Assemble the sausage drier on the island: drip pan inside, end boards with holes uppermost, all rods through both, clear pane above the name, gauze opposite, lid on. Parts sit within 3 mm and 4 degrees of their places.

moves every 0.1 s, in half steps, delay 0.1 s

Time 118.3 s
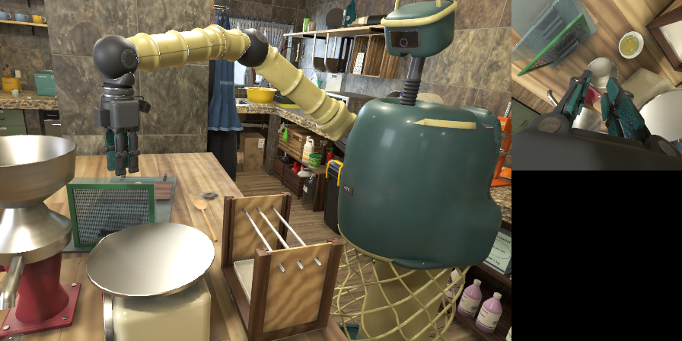C519 R426566419500600500571500430028e495494517

R457500568500534500500e493498542
R455500572500536500500e494496541
R458500569500536500500
R458500569500536500500
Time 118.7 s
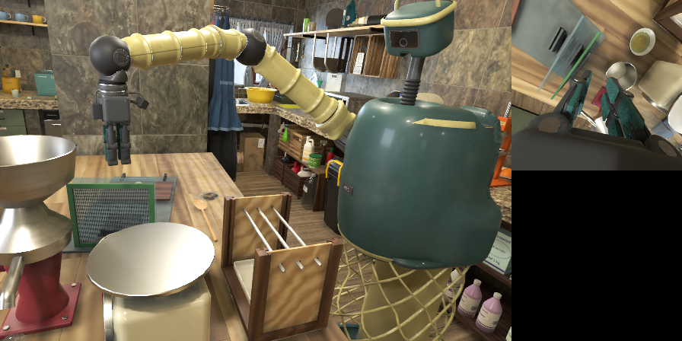C519 R417566434500600500550500414028e494493525

R457498568500536500500
R457500565500534500500e497502531
R466508556500528500500e493506526
R474520544500522500500e492506519
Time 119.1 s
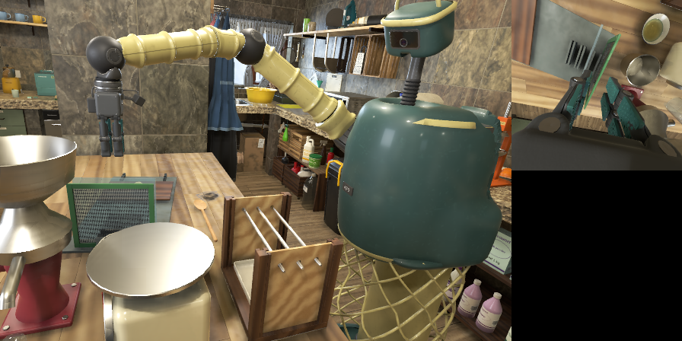C519 R408566449501600499526499403028e493493532

R484530525501514502500e492508512
R492536512501508502500
R498524504
R500508500
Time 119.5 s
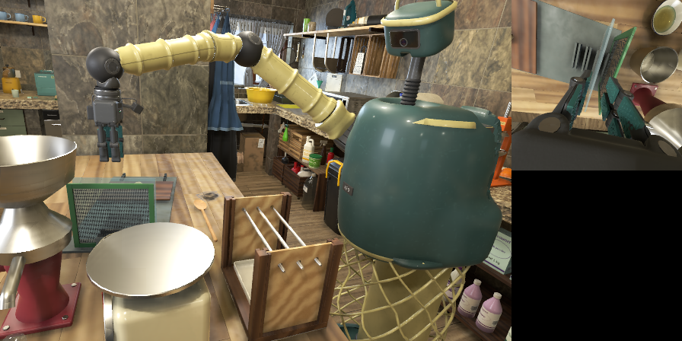C519 R405573454500600500516500401028e492495536

hold
hold
hold
hold
hold
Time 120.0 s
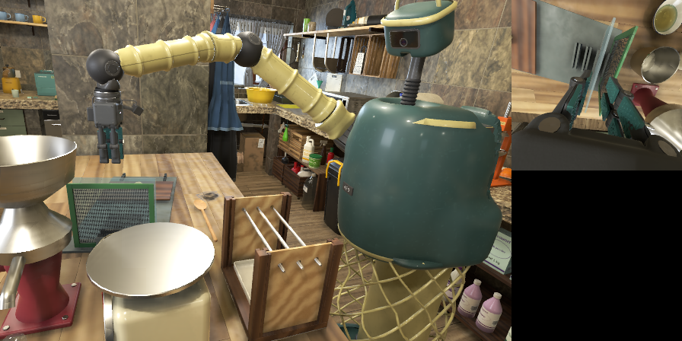C519 R405573454500600500516500401028e492495536

hold
R500500500
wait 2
R503534500
R503570500502500499500
R500586500e482532499
R498580501e481532502
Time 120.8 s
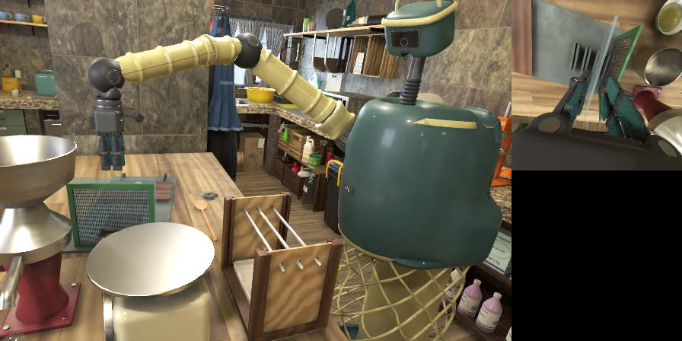C519 R405581454500600500516500401028e490497536

R501564502
R503542500
R502522499
hold
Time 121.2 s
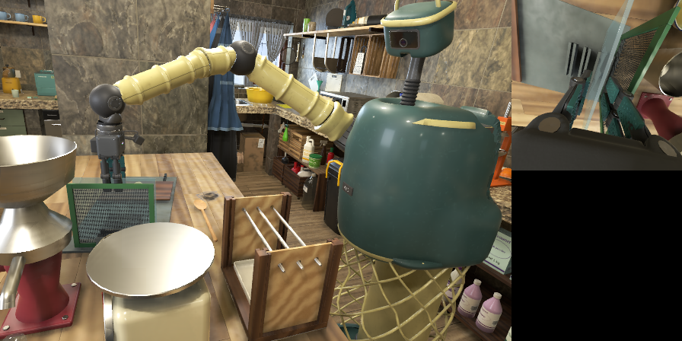C519 R405595454501600500516500401028e487503536

R500500500
hold
hold
hold
R502500499500500500472
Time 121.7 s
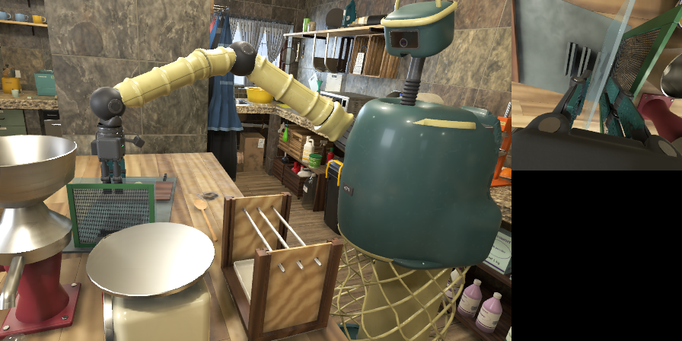C519 R405596454501600500516500401028e487503536

hold
hold
hold
hold
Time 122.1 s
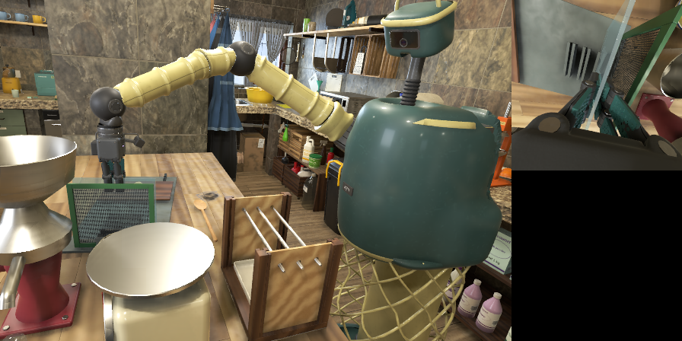C519 R405596454501600500516500401005e487503536

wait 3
R500462500
R500424500
R503398500e518468503
R504390499e518468503
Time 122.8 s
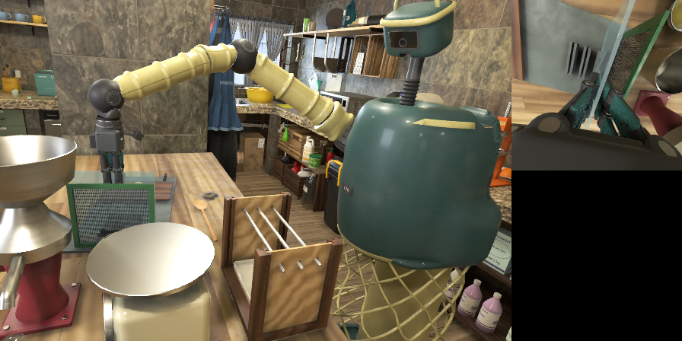C519 R405589454501600500516500401005e489500536

R500390500e520466496
R502392499e521468494
R512394496500498500500
R521392494500494500500
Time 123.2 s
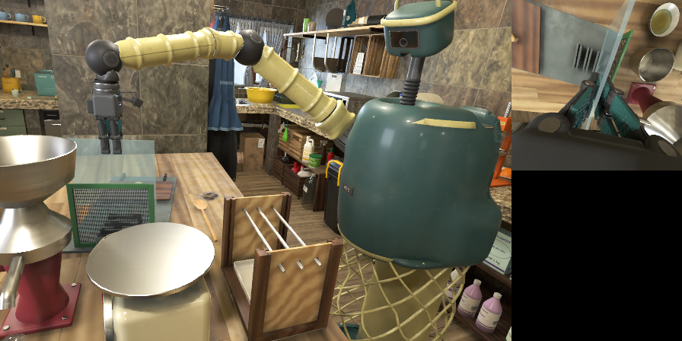C519 R405565454501600500516500401005e493493536

R534398488500488500500
R547406482500482500500e528464503
R564420477500476500500
R575436475500470500500
